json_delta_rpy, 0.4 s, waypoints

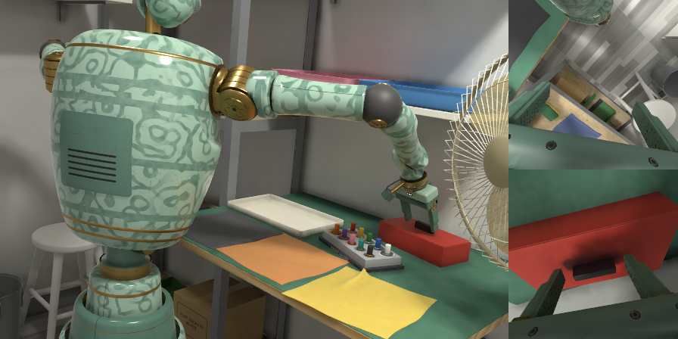R 407 -675 85, 37 -25 -90, 60 80 2, 80. L 341 169 232, 0 0 -100, 0 100 0, 110. Base. Camera -1096 -669 519, 93 30 -22, 33 -94 8

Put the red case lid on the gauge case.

{"right": {"position": {"x": 14.6, "y": -11.9, "z": -11.9}, "rotation": {"roll": -0.3, "pitch": -0.1, "yaw": 0.2}}, "left": {"position": {"x": -0.2, "y": 0.0, "z": 0.0}}, "base": {"forward": 0.0, "left": -0.1, "turn_left": 0.0}}
